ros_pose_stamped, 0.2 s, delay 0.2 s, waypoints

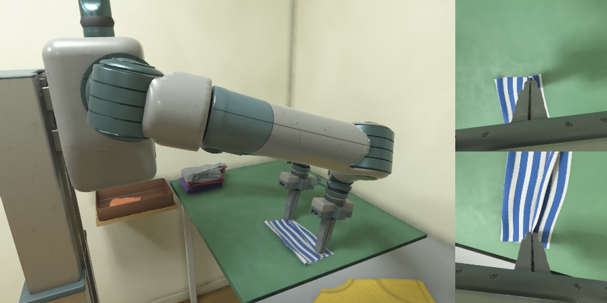R 601 -96 800, -24 0 -97, 97 0 -24, 2. L 621 111 801, -24 0 -97, 97 0 -24, 1. Base. Camera 33 -731 1414, 36 87 -33, 92 -39 -3
right_pose: {position: {x: 0.6013, y: -0.0956, z: 0.8003}, orientation: {x: -0.702, y: -0.702, z: 0.086, w: 0.085}}
right_gripper: {position: 0.0017}
left_pose: {position: {x: 0.6211, y: 0.1108, z: 0.8014}, orientation: {x: -0.702, y: -0.702, z: 0.085, w: 0.086}}
left_gripper: {position: 0.0014}
base: {forward: 0.0000, left: 0.0000, turn_left: 0.000}

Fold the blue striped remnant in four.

right_pose: {position: {x: 0.5931, y: -0.0959, z: 0.8044}, orientation: {x: -0.704, y: -0.704, z: 0.064, w: 0.065}}
right_gripper: {position: 0.0000}
left_pose: {position: {x: 0.6116, y: 0.1107, z: 0.8045}, orientation: {x: -0.704, y: -0.705, z: 0.064, w: 0.066}}
left_gripper: {position: 0.0009}
base: {forward: -0.0001, left: -0.0001, turn_left: -0.001}
